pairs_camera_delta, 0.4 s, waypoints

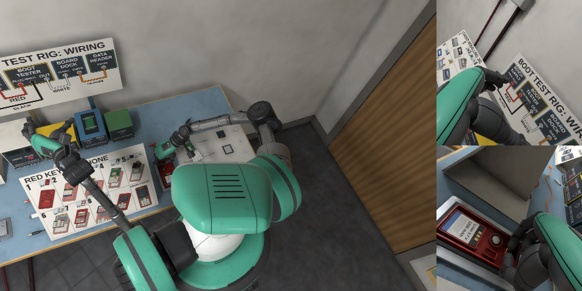R -240 81 1455, -13 55 83, -92 25 -31, 1, tips 18 35 106, 19 56 107, 7 45 62, -10 43 56, -22 42 51. L -502 -73 983, -15 -70 70, 98 -2 19, 96, tips 15 12 123, 21 -106 124, 4 -106 125, -13 -107 122, -28 -104 102. Base. Camera 1326, 11 -50 -86

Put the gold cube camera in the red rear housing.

R: position x=+1 y=+0 z=+0 grip=+3 thumb thumb_x=+0 thumb_y=-3 thumb_z=+1 index index_x=+0 index_y=+2 index_z=+0 middle middle_x=+0 middle_y=-1 middle_z=+1 ring ring_x=+0 ring_y=+0 ring_z=+0 little little_x=+0 little_y=+0 little_z=+0 | L: position x=+0 y=+0 z=+0 | base forward=+0 left=+0 turn_left=+0.0
